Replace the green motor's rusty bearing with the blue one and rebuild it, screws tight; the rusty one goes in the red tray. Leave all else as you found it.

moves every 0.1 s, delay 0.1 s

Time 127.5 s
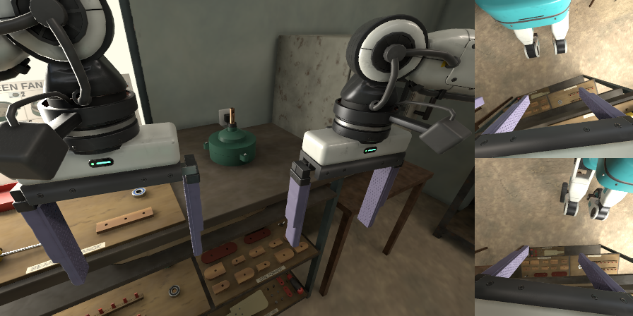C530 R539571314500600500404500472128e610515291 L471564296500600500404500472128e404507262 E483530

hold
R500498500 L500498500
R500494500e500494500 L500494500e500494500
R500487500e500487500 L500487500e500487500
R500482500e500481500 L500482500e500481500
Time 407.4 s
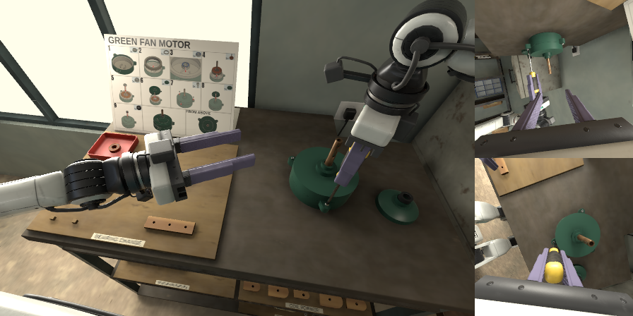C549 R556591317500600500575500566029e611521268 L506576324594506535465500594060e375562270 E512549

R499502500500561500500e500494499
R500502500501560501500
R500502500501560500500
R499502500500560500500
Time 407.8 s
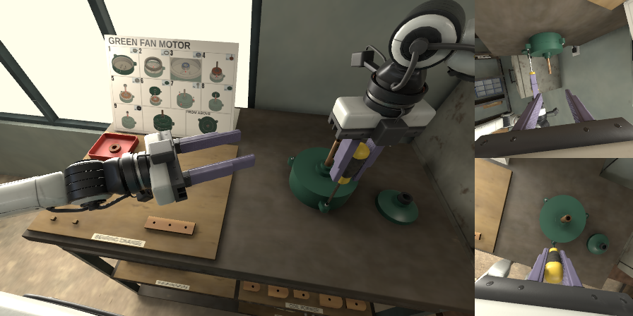C549 R556592317500600499600500493029e611520267 L506576324594506535465500594060e375562270 E512549

R499502501500560500500e499494499
R500502500500559500500
R500502500500559500500
R500502500500560500500
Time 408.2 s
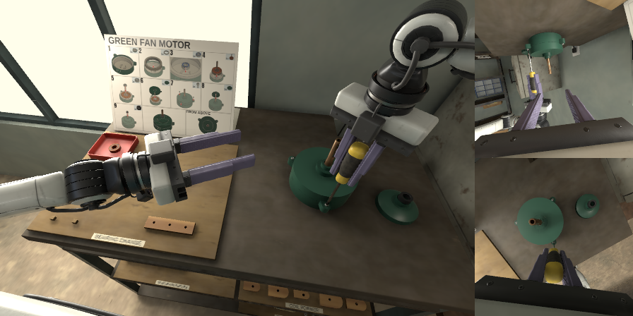C549 R555591317500600499557500418029e611518267 L506576324594506535465500594060e375562270 E512549

R500502500500556500500
R500502500500535500500
R500502500500513500500
hold
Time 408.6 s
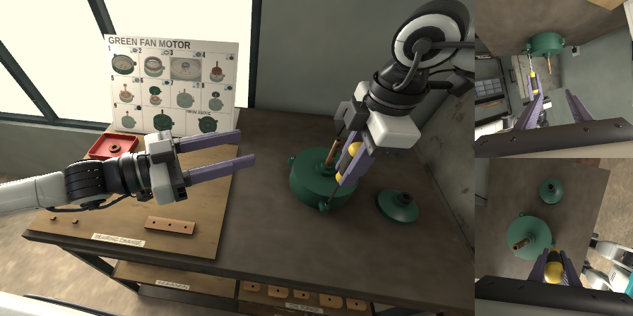C549 R555591317499600500485500401029e611516267 L506576324594506535465500594060e375562270 E512549

hold
R500498500
R500495500500496500500
R500494500500475500500e499497500
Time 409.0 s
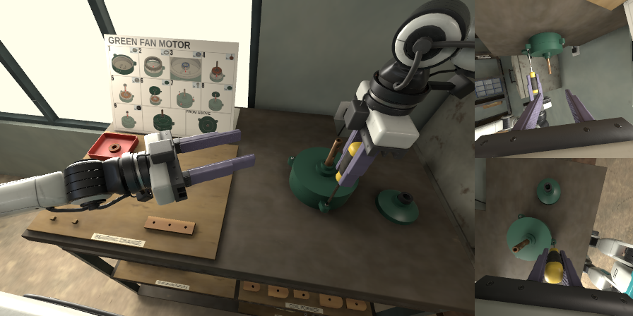C549 R555591317499600500485500401029e611516266 L506576324594506535465500594060e375562269 E512549

R500497500500453500500
R500499500500443500500
R500500500501441500500
R500500500501441500500
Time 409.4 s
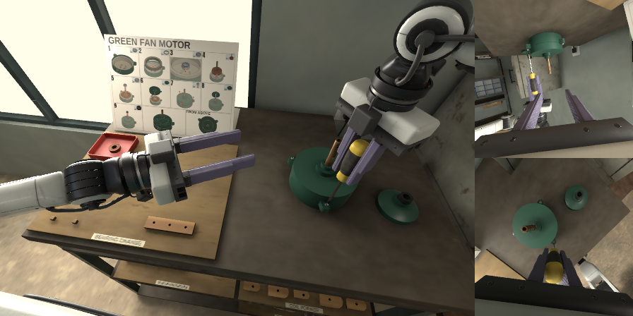C549 R555590317499600499551500414029e611517267 L506576324594506535465500594060e375562269 E512549

R500500500500441500500e500503501
R500500500500440500500
R500500500500440500500
R500500500500441500500
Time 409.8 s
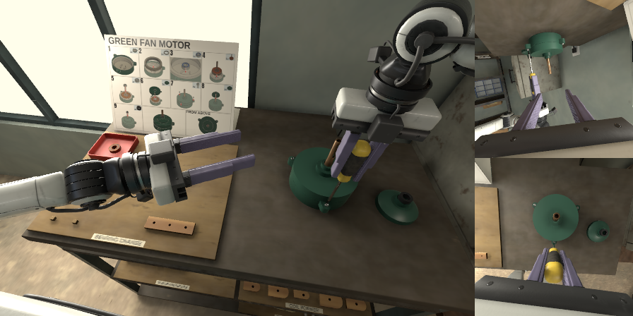C549 R555590317500600500599500487029e611519267 L506576324594506535465500594060e375562269 E512549

R500500500500441500500
R500500500500440500500
R500499500500440500500e500501500
R500500500500441500500
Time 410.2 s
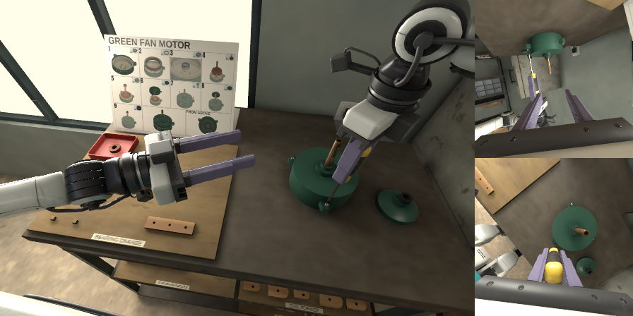C549 R555590317500600500572500569029e611522267 L506576324594506535465500594060e375562269 E512549

R500500500500441500500
R500500500500441500500
R500500500500441500500
R500500500500441500500e500500500
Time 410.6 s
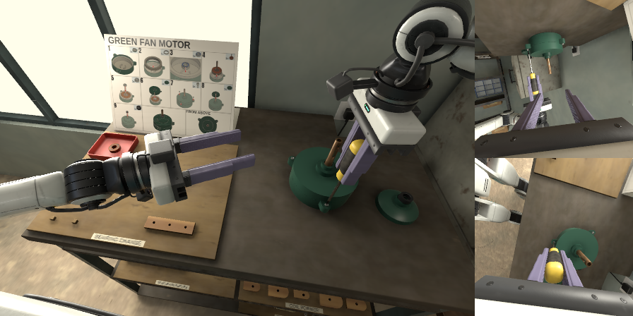C549 R555590317500600500481500598029e612524268 L506576324594506535465500594060e375562270 E512549

R500500500500440500500
R500499500500440500500
R500500500500441500500
R500500500500441500500
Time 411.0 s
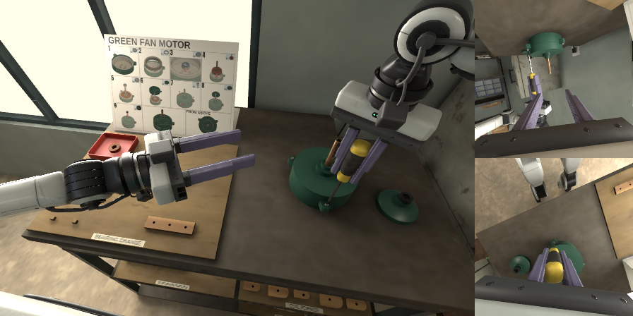C549 R555590317500600500417500556029e612524267 L506576324594506535465500594060e375562270 E512549

R500500500500445499500
R500504500500465499500
R500507500500491500500
R500505500500523500500e501498499
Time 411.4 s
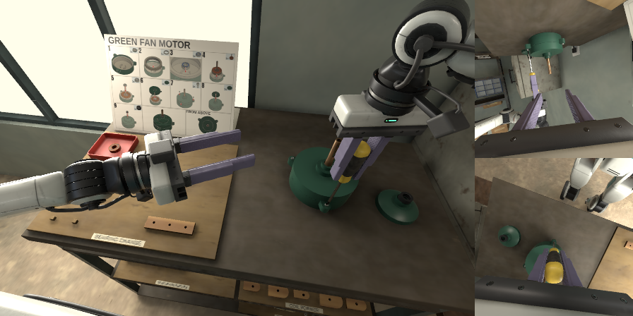C549 R555591317500600500400500496029e612527268 L506576324594506535465500594060e375562270 E512549

R500503500500547500500e501497499
R500502500500558500500
R500502500500560500500
R500502499500560500500e500496499
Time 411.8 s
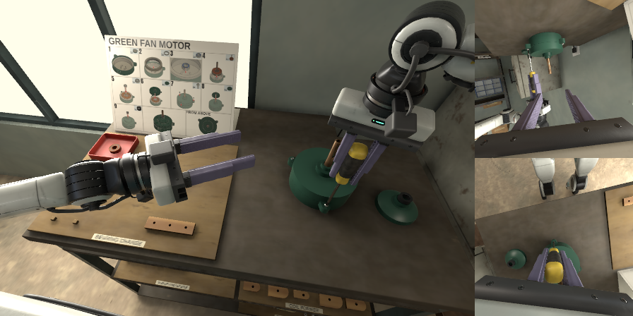C549 R555592318501600501420500560029e612526268 L506577324594506535465500594060e375562270 E512549

R500502499500560501500
R500502500500560501500
R500502500500560500500
R500502500500561500500e499495500
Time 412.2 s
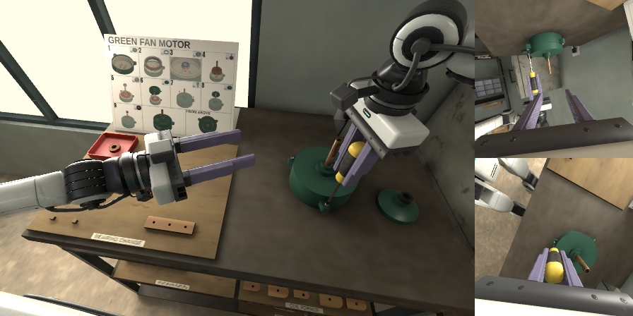C549 R556591317501600500507500600029e611524268 L506576324594506535465500594060e375562270 E512549

R500502500500561500500
R500502500500560500500
R500502500500560500500
R500502499501560500500
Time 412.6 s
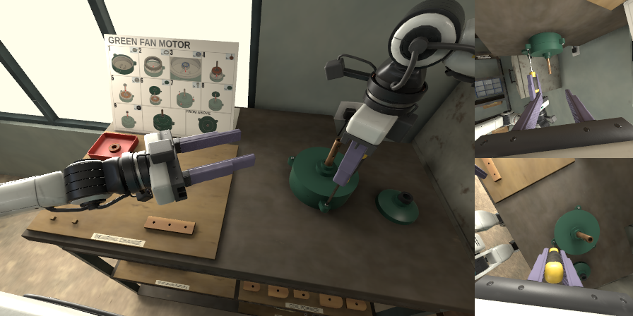C549 R556591317501600499576500566029e611523268 L506576324594506535465500594060e375562270 E512549

R499502500501560500500e501495498
R499502500500560500500
R500502500500560500500
R500502500500560500500
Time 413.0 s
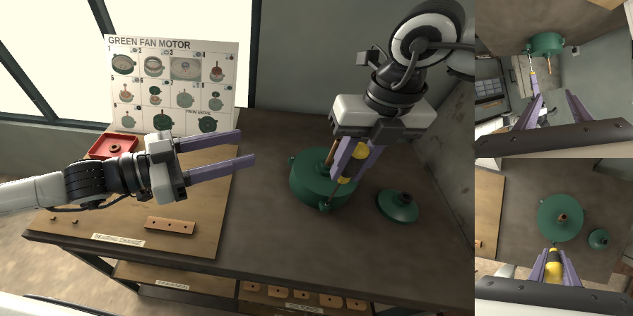C549 R555591317500600499598499482029e611521268 L506576324594506535465500594060e375562270 E512549

R500502500500560500500e501495498
R500502500500560500500
R500502500500560500500
R500502500500561500500
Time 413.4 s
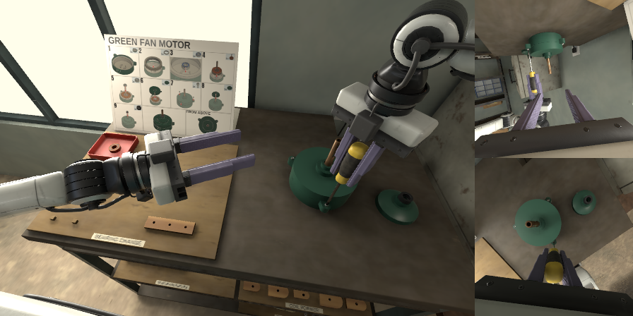C549 R555591317500600500548500412029e611519267 L506576324594506535465500594060e375562270 E512549

R500502500500557500500e499493499
R500502500500535500500
R500502500500513500500
hold
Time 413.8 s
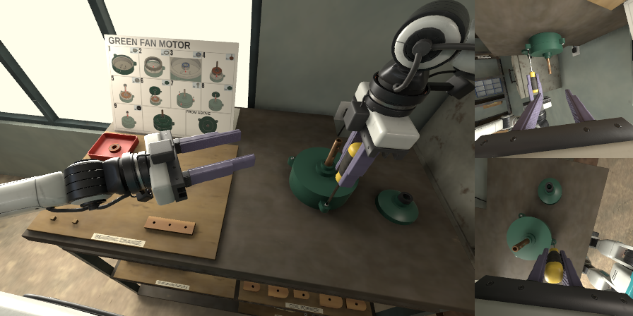C549 R555592317499600500486500401029e611517267 L506576324594506535465500594060e375562270 E512549

hold
R500498500
R500495500500496500500
R500494500500475500500
R500497500500453500500
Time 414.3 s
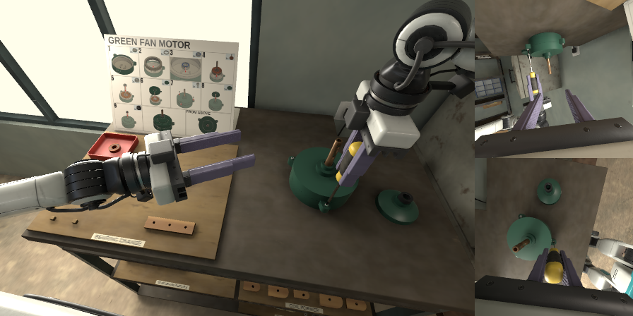C549 R555591317499600500487500401029e611517266 L506576324594506535465500594060e375562269 E512549

R500500500500443500500
R500500500500441500500
R500500500501441500500e499501501
R500500500501441500500
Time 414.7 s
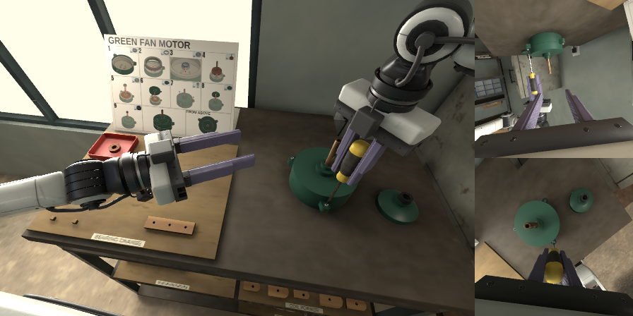C549 R555590317499600499561500421029e611519267 L506576324594506535465500594060e375562269 E512549

R500499500500440500500
R500500500500440500500
R500500500500441500500
R500500500500441500500
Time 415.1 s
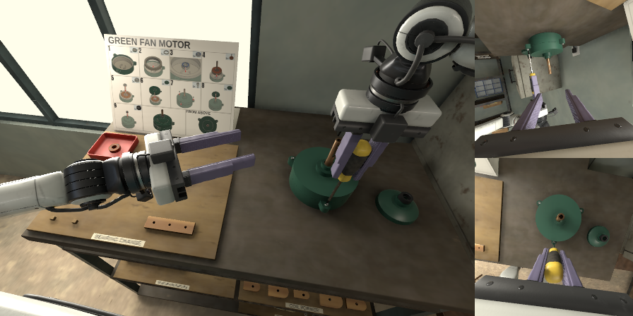C549 R555590317500600499600500498029e611521267 L506576324594506535465500594060e375562269 E512549

R500499500500441500500
R500500500500441500500e501503500
R500500500500440500500
R500500500500440500500
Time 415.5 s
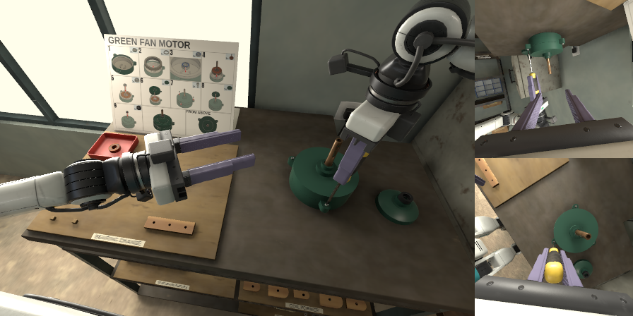C549 R555590317500600500565500576029e611523268 L506576324594506535465500594060e375562269 E512549

R500500500500441500500
R500500500500441500500e500501500
R500500500500441500500
R500499500500441500500
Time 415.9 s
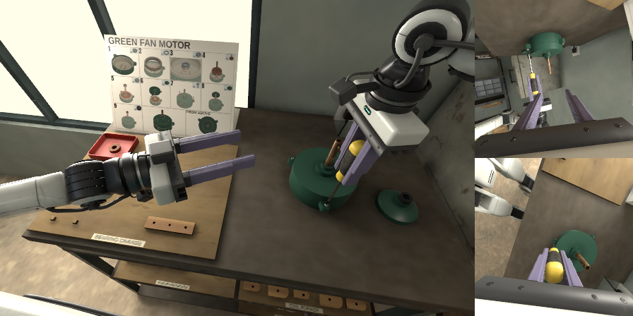C549 R555590317500600500481500598029e612525268 L506576324594506535465500594060e375562269 E512549

R500500500500440500500
R500500500500440500500
R500500500500441499500e500500500
R500500500500445499500
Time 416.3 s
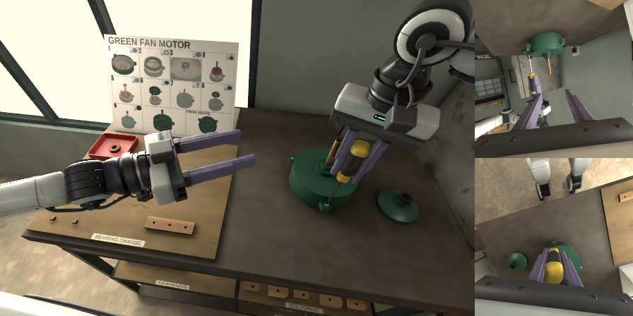C549 R555590317500600500411499546029e612526268 L506576324594506535465500594060e375562269 E512549

R499503500500465500500
R500507501500492500500
R501506501500523500500
R500503500500547500500
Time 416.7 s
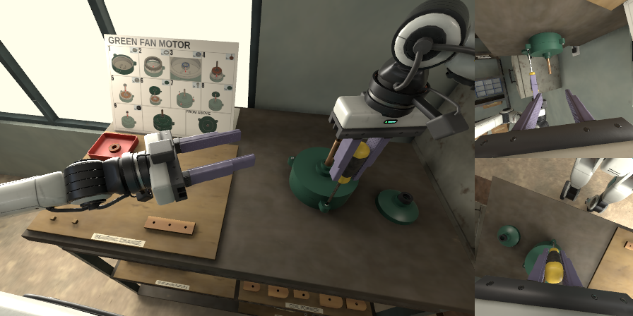C549 R555591317500600501400500498029e612527268 L506576324594506535465500594060e375562270 E512549

R500503499500558500500
R500502499500560500500e500495499
R500502499500560500500
R500502500500560501500
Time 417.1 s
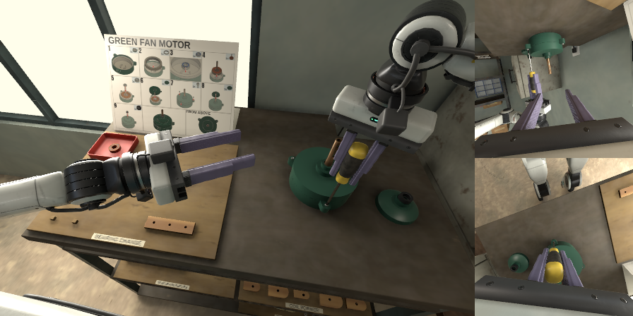C549 R555591317501600501427500568029e612526268 L506576324594506535465500594060e375562270 E512549

R500502500500560501500
R500502500500560501500
R499502500500560500500
R499502500500561500500
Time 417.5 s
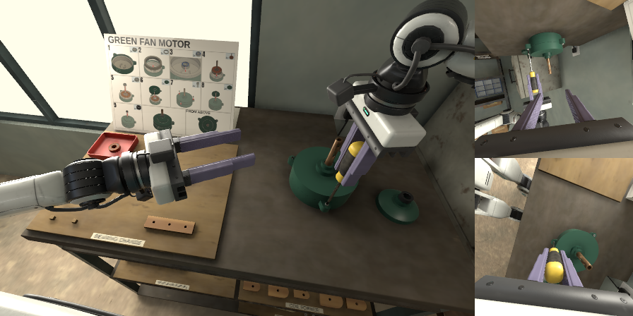C549 R556591317501600500507500600029e612525268 L506576324594506535465500594060e375561270 E512549

R499502500500561500500e501496499
R500502500501560501500
R500502500501560500500
R499502500500560500500e500496499
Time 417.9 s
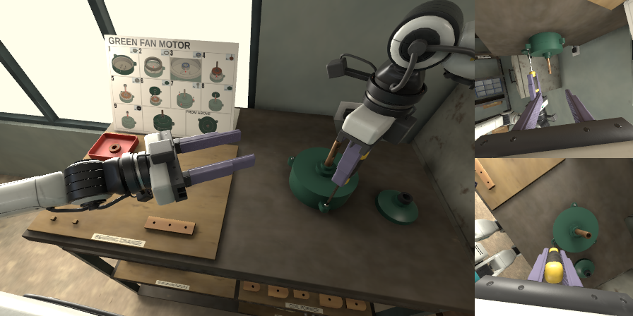C549 R556592317500600500588500547029e611524268 L506576325594506535465500594060e375562270 E512549

R499502500500560500500
R499502500501560500500
R500502500501560500500
R500502500500560501500e501495498
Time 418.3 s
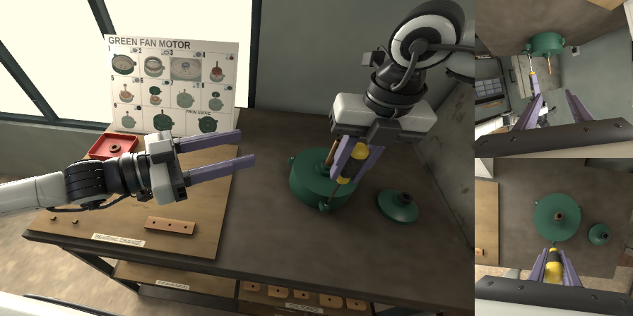C549 R555592317500600499596499471029e611522268 L506576324594506535465500594060e375562270 E512549

R500502500500560500500
R500502500500560500500
R500502500500559500500
R500502500500555500500
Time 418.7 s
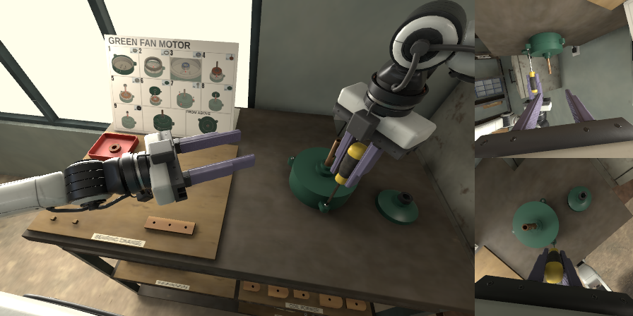C549 R555592317499600500527500404029e611520267 L506576324594506535465500594060e375562270 E512549

R500502500500535500500
R500502500500513500500
R500502500500503500500
hold
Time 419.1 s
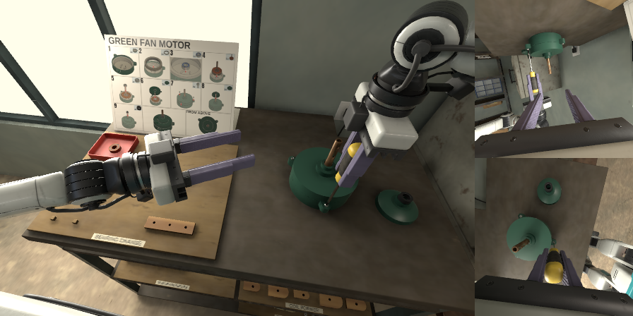C549 R555592317499600500485500401029e611519267 L506576324594506535465500594060e375562270 E512549

hold
R500498500
R500495500500496500500
R500494500500475500500
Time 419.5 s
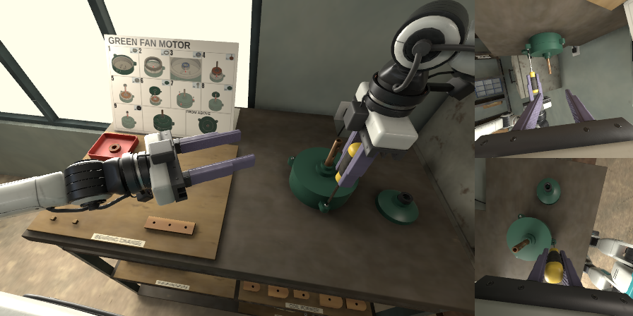C549 R555591317499600500485500401029e611519267 L506576324594506535465500594060e375562269 E512549

R500497500500453500500e499500501
R500500500500443500500
R500500500500441500500
R500500500500440500500
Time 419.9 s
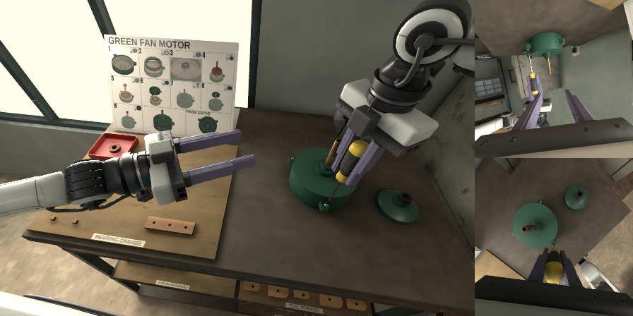C549 R555590317499600499551500414029e611520267 L506576324594506535465500594060e375562269 E512549

R500500500501440500500
R500500500501441500500
R500499500500441500500e499501501
R500500500500441500500
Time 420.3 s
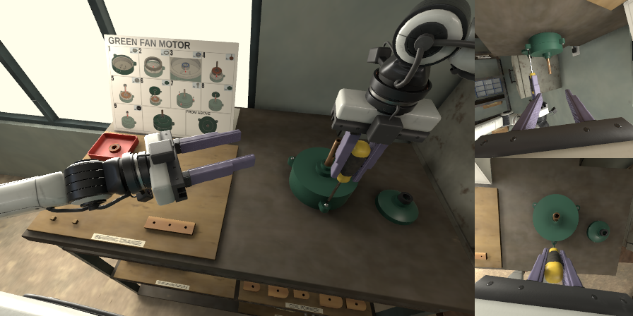C549 R555590317500600500600500497029e611522267 L506576324594506535465500594060e375562270 E512549

R500500500500441500500
R500500499500440500500
R500499500500440500500
R500500500500441500500
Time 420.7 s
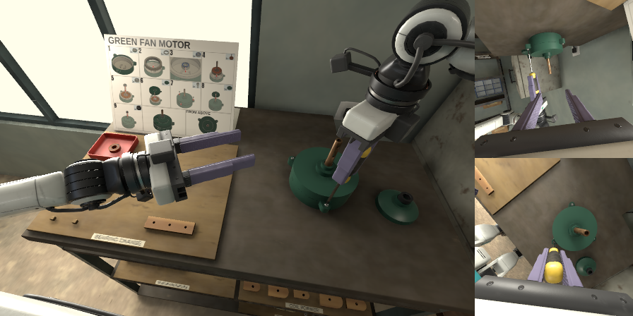C549 R555590317500600500572500569029e612524268 L506576324594506535465500594060e375562269 E512549

R500500501500441500500e500500500
R500500500500441500500
R500499500500441500500
R500500500500440500500
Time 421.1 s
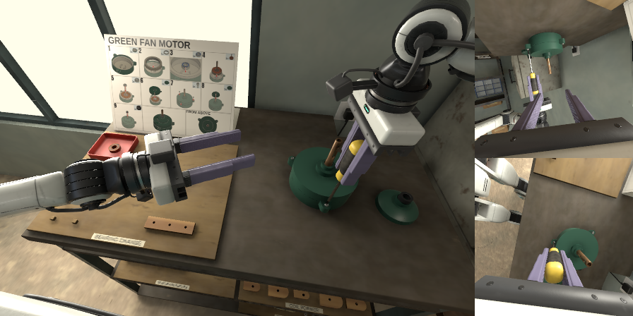C549 R555590317500600500492500600029e612525268 L506576324594506535465500594060e375562270 E512549

R501500500500440499500
R500500500500441499500
R499500500500441500500e500501500
R500500500500441500500
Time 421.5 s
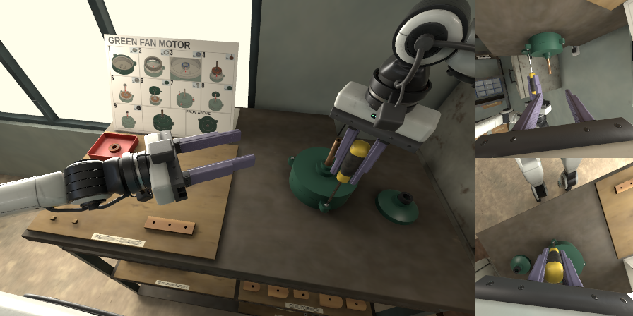C549 R555590317500600501417500556029e612527268 L506576324594506535465500594060e375562270 E512549

R500500500500445500500
R500504500500465500500
R500507500500491500500
R500505500500520500500
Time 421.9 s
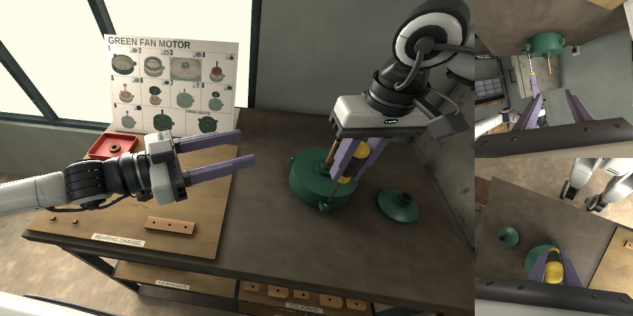C549 R555591317500600501400500496029e612528268 L506576324594506535465500594060e375562270 E512549

R500503500500541500500
R500503500500551500500e500498500
R500502500500553500500
R500502500500553501500
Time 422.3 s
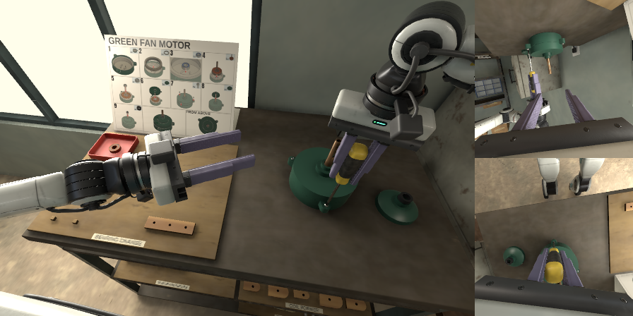C549 R555592317501600501415500553029e612528268 L506576324594506535465500594060e375562270 E512549

R500502500500552501500e500496499
R500502500500552501500
R500502500500553500500
R500502500500553500500
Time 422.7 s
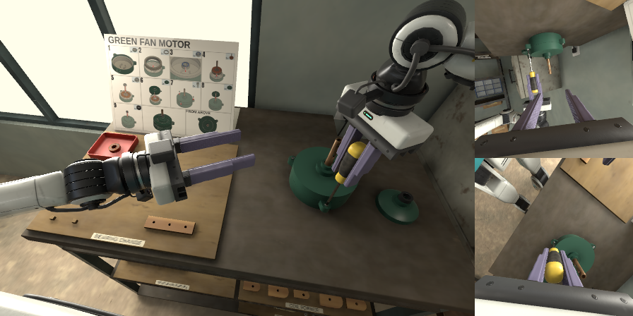C549 R556591317501600500477500597029e612526268 L506576324594506535465500594060e375562270 E512549

R500502500500553501500
R500502500500553501500
R499502500500553500500
R499502500500553500500e501497499
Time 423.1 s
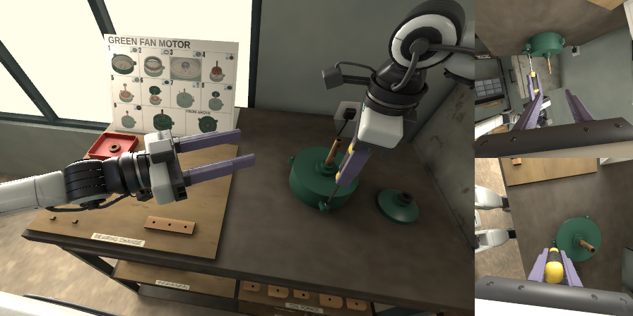C549 R556591317501600500552500585029e611525268 L506576324594506535465500594060e375562270 E512549

R500502500500550500500
R500502500500533501500
hold
hold
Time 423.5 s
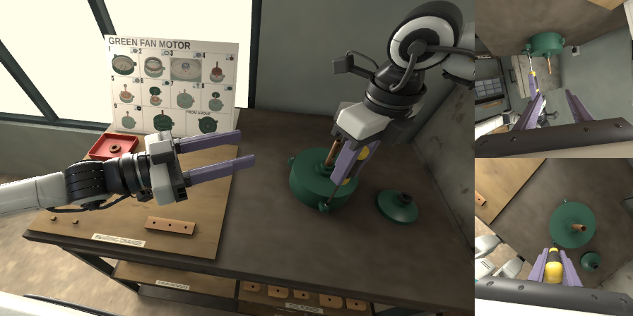C549 R556592317501600499589500545029e611525268 L506576324594506535465500594060e375562270 E512549

R499502500500503500500
hold
hold
R500501500500497501500
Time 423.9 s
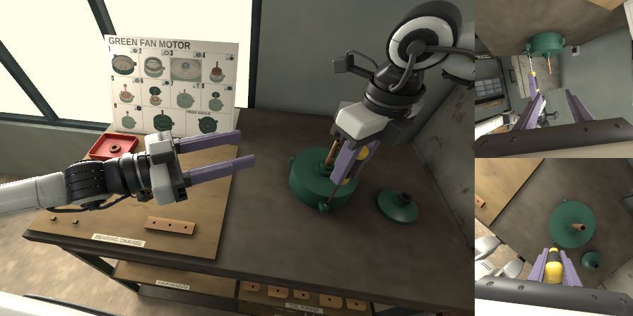C549 R555592317501600499590499545029e611525268 L506576324594506535465500594060e375562270 E512549

R500500500500494501500
R500496500500495500500
R499491500
R499485500
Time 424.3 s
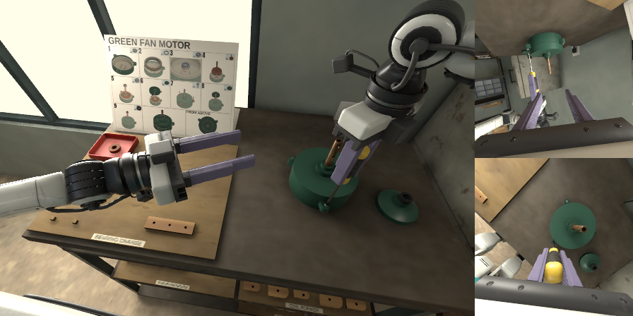C549 R555591317501600499587500550029e611525268 L506576324594506535465500594060e375562269 E512549

R498482499500501500500
R487482497500503500500
R473484494500504500500
R462490496500505500500e478489515
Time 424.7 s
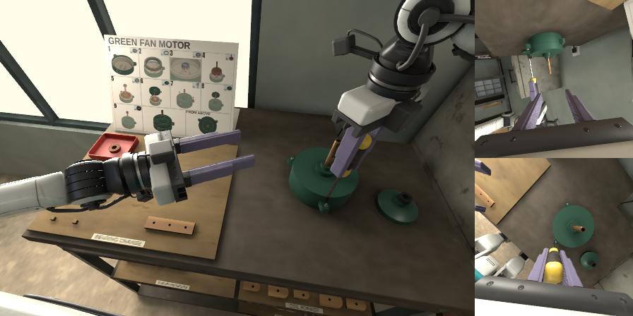C549 R551584316500600499588500547029e610522269 L506576324594506535465500594060e375562270 E512549

R455497500500505500500
R454501507500505500500
R455504514500505501500
R459508521501504501500
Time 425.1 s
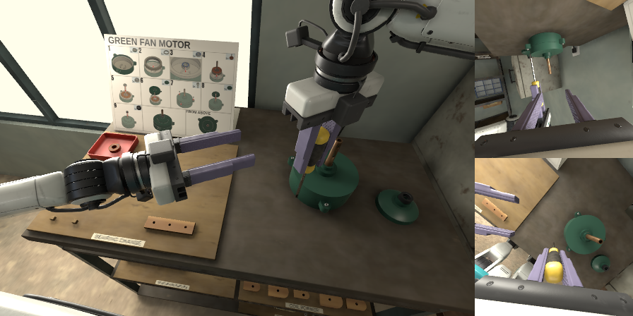C549 R530582319501600499592500540029e593518280 L506576324594506535465500594060e375562270 E512549

R464511525501504501500
R473509522501504500500
R483506516 L501500500
R492503508 L508500502
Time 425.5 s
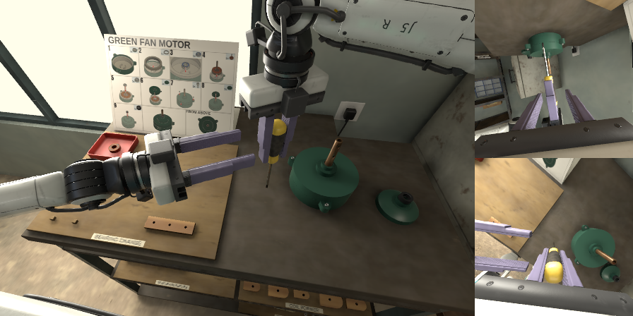C549 R519586327501600499594500535029e581520285 L506576324594506535465500594060e375562269 E512549

L515501505
L522502509
L526502511
R500500500 L524501509
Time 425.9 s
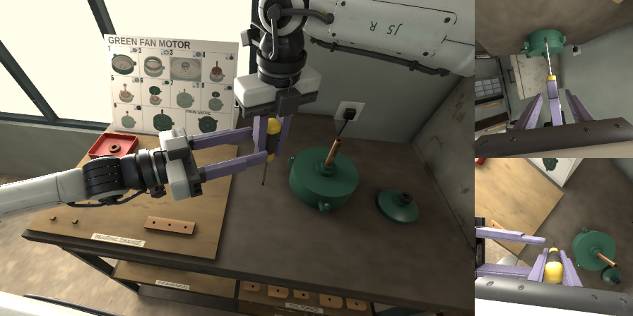C549 R517586328501600500594500535029e579520286 L513577327594506534466500594060e380566274 E512549

L518501506
L510501504
hold
hold
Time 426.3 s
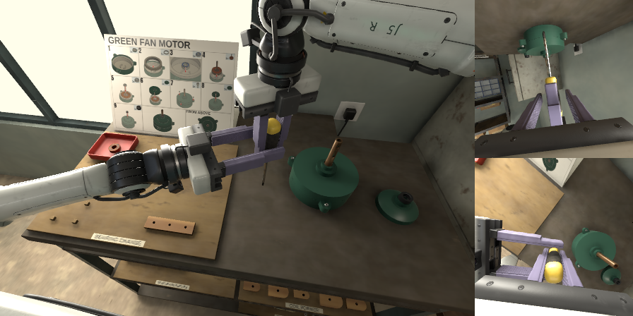C549 R517587328501600500594500535029e579520286 L520577330594506534466500594060e387571279 E512549

L499500499500500500460
L500500499500500500460
L500500500500500500460
hold
L500500500500500500460
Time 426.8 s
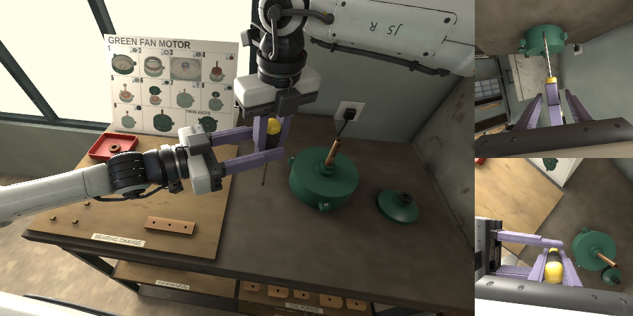C549 R517587328501600500594500535029e579520286 L520577330594506534465500594048e387572279 E512549

L500500501500499500490
R500500500500500500525 L500500501500499500490
L499500501500500500490
hold
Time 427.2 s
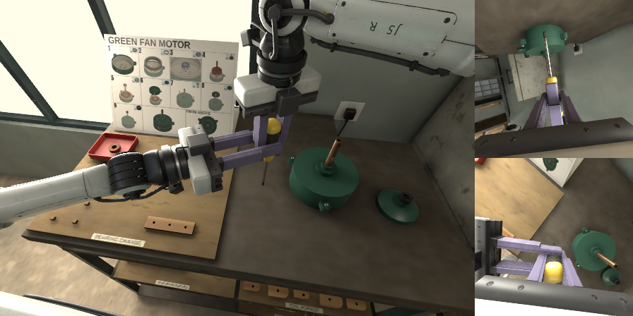C549 R517587328501600500593500536029e579521286 L520577329594506535465500594033e387572279 E512549

hold
hold
hold
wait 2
R500492500
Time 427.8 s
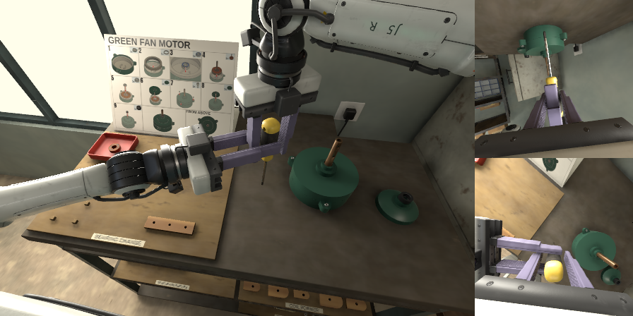C549 R517587328500600500594500535054e579520286 L520577330594506535465500594033e387572279 E512549

R500482500
R500467500
R501454500
R502445500
